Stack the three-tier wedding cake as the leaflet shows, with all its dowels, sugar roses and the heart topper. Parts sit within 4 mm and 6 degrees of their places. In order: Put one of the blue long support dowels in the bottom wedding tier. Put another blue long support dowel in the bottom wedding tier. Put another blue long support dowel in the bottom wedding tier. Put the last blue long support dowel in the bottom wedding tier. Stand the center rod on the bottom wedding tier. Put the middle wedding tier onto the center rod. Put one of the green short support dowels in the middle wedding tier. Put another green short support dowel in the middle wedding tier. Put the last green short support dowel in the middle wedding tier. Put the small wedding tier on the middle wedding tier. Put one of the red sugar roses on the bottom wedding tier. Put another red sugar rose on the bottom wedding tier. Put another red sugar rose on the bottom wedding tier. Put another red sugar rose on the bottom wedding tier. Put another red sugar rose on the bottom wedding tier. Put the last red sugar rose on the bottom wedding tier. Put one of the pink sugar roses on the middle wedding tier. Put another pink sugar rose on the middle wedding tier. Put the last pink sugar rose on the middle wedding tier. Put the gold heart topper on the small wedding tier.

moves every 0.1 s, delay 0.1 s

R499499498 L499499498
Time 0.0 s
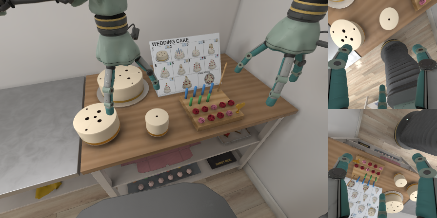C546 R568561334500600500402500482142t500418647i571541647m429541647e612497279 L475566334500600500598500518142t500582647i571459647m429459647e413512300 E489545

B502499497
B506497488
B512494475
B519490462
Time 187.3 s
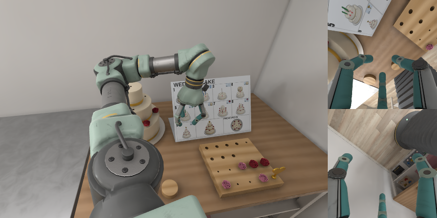C537 R611564174500600500468500595142t500418647i571541647m429541647e564500122 L527601364491600495597507475050t500533646i529484646m472484646e465556371 E570537

L557508480497478496500
L556511480498478496500e548509506
L556513480498478496500
L556516481499478495500
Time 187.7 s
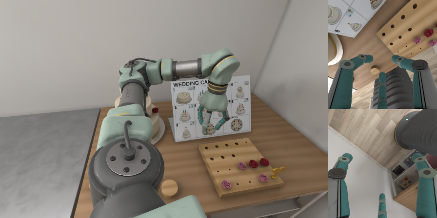C537 R611564174500600500468500595142t500418647i571541647m429541647e564500122 L547605356497599490600503502050t500533646i529484646m472484646e482559373 E570537

L555518481499478495500
L554521481499478495500
L553523481499478495500
L551526482499478495500
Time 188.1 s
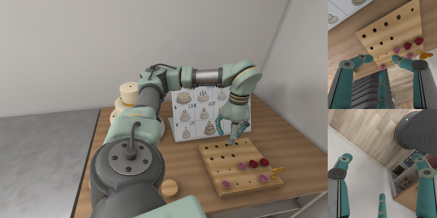C537 R611564174500600500468500595142t500418647i571541647m429541647e564500122 L565611350504599489597499525050t500533646i529484646m472484646e494563372 E570537

L549529483500478495500
L545532485500479495500
L539534486500480495500
L527531490500485496500
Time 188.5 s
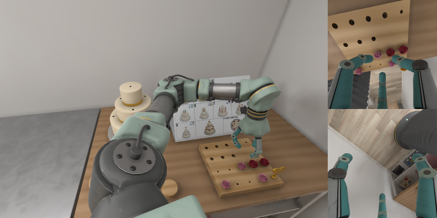C537 R611564174500600500468500595142t500418647i571541647m429541647e563500122 L585623343513599491585494552050t500533646i529484646m472484646e510575367 E570537

L515526494501490498500
L506515498501495499500
hold
L499501499500499499500
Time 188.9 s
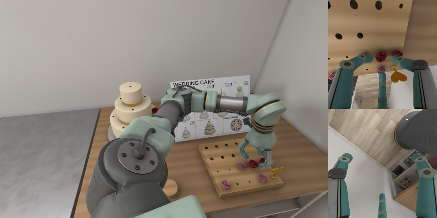C537 R611564174500600500468500595142t500418647i571541647m429541647e563500122 L590631342516598493578491562050t500533646i529484646m472484646e513579365 E570537

hold
hold
L499506499t500496500i497502500m503502500
L499514499i496502500m504502500
